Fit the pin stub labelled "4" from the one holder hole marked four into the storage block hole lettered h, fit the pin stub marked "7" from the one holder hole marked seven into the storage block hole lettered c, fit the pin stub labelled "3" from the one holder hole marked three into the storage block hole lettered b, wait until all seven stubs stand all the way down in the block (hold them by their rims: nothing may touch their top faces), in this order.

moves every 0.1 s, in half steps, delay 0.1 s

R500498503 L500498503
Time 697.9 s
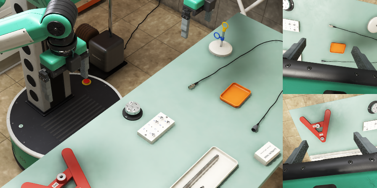C545 R462711468500600501567499575110e378695481 L551721549500600500567500574110e572705631

R509502514e508494499
R525510530e511484498
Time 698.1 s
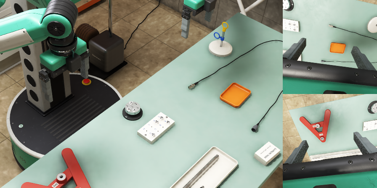C545 R462711469500600501567499575110e378695481 L551721549500600500567500574110e572705631

R542518548e521470498
R554528561e530470497
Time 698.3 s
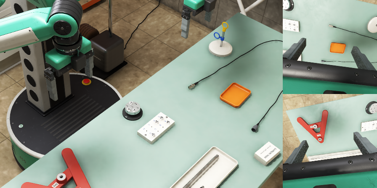C545 R465713472500600501567499575110e379694481 L551721549500600500567500574110e572704631

R561536566e543486494
R561542569e552500493
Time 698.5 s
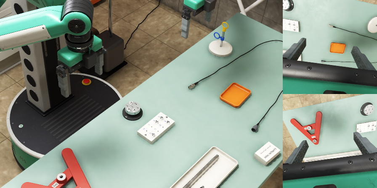C545 R472717479500600501567500575110e382690481 L551721549500600500567500574110e572705631

R563548570
R561550569498498499500
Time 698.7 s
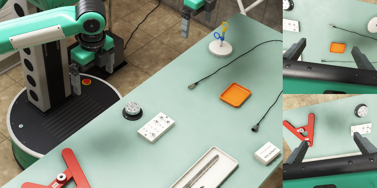C545 R479722487499600501567500574110e387690480 L551721549500600500567500574110e572705631

R560556568
R559558565
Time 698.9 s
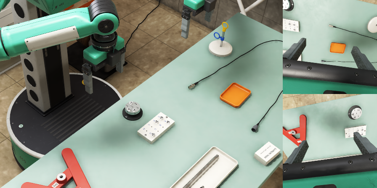C545 R485728494499600500566500575110e394691480 L551721549500600500567500574110e572705631

R558562564
R554566561
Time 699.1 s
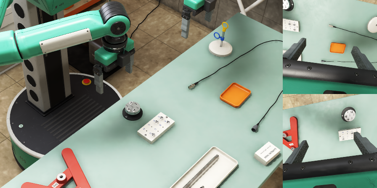C545 R492735501499600500566500575110e401694479 L551721549500600500567500574110e572705631

R549564555e560524506
R542556548e550520506
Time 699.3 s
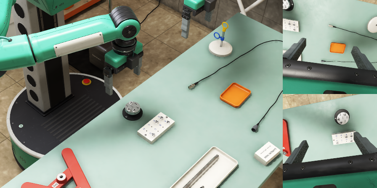C545 R498743507499600500566500575110e408697480 L551721549500600500567500574110e572705631

R532546538 L498498503
R522534528
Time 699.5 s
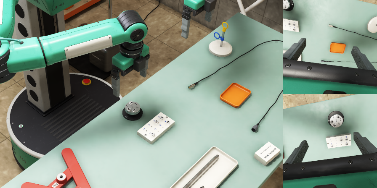C545 R502749512499600500566500575110e414699481 L551721549500600500567500574110e572705631

R513520517
R503508507
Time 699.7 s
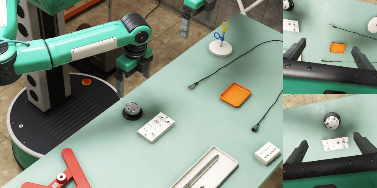C545 R505752514499600500566500575110e417701481 L551721549500600500567500574110e572705631

R500500503
hold
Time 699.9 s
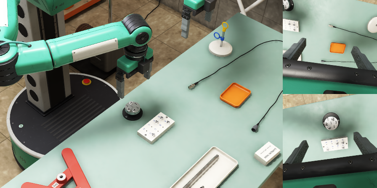C545 R505753515500600500566500575110e418702481 L551721549500600500567500574110e572705631

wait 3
R498496503
hold
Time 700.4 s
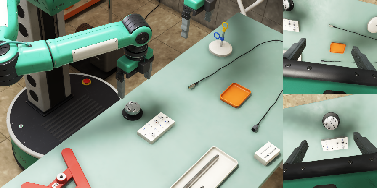C545 R505753515500600500566500575110e418702481 L551721549500600500567500574110e572705631

R498496503
hold
hold
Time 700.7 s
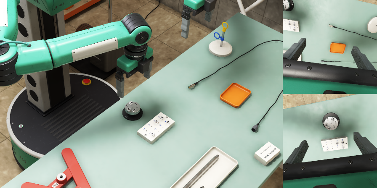C545 R505753515500600500566500575110e418702481 L551721549500600500567500574110e572705631

R500518500498488499460
R501540498498474499460
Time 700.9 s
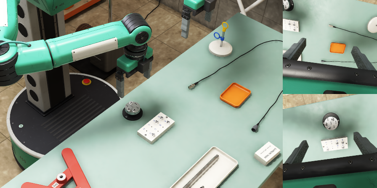C545 R505753515500600500565500576108e418702481 L551721549500600500567500574110e572705631

R502560497500468500460
R501570496500468500460
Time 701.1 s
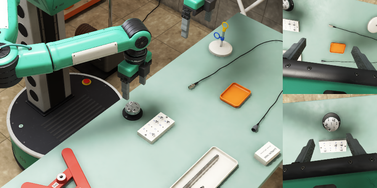C545 R505759514500600500556500583065e417704481 L551721549500600500567500574110e572705631

R500564497500470500463
R498552499500470500500
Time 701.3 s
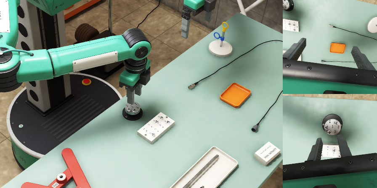C545 R505767514500600500546500589025e417707482 L551721549500600500567500574110e572705631

R499538502500470500500
R500524503498472499500
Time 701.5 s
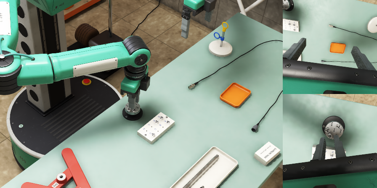C545 R505772513500600500535500594020e417710482 L551721549500600500567500574110e572705631

R499510502497482500500
R499502502
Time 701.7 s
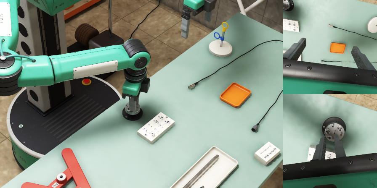C545 R505775513500600500526500597020e417711482 L551721549500600500567500574110e572705631

R500498503500500500500
R499498502
hold
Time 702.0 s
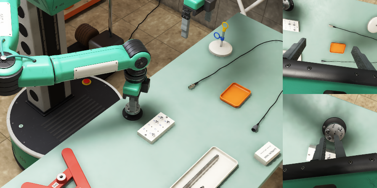C545 R505775514500600500525500597020e418711482 L551721549500600500567500574110e572705631

R500502500
R500504500
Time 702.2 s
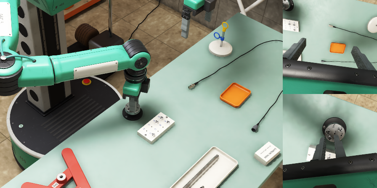C545 R505775513500600500525500597020e418711482 L551721549500600500567500574110e572705631

R500506500
R500506500
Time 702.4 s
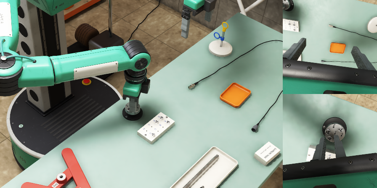C545 R505775513500600500525500597020e418712482 L551721549500600500567500574110e572705631

R499504502
R499504502
